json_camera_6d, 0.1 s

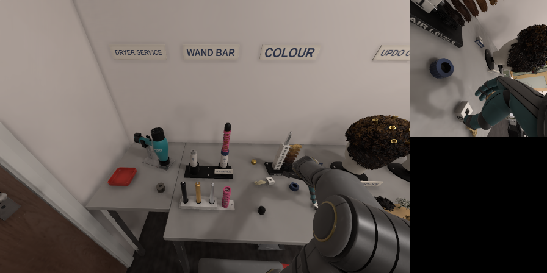R 460 251 560, 19 95 25, 87 -28 41, 43, tips 13 12 104, 18 67 105, 3 67 105. Base. Camera 576, 0 -82 -58
{"arm": {"position": [0.460, 0.251, 0.560], "rotation": [-0.455, -0.136, 0.880, 0.869, -0.283, 0.406], "gripper": 0.043, "thumb": [0.013, 0.012, 0.104], "index": [0.018, 0.067, 0.105], "middle": [0.003, 0.067, 0.105]}, "base": [0.000, 0.000, 0.000]}

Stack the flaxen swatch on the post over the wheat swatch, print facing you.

{"arm": {"position": [0.462, 0.258, 0.561], "rotation": [-0.449, -0.131, 0.884, 0.872, -0.281, 0.401], "gripper": 0.043, "thumb": [0.012, 0.012, 0.104], "index": [0.018, 0.067, 0.105], "middle": [0.003, 0.067, 0.105]}, "base": [0.000, 0.000, 0.000]}
